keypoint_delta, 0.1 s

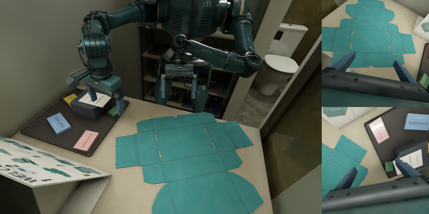R -174 380 428, -6 100 3, -87 -6 49, 110. L 85 402 518, 1 75 -66, -100 1 -2, 110. Base. Camera 529, 3 67 74, 100 -4 0

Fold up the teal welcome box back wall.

R500499501500501499500501499 L500500500 B532482557
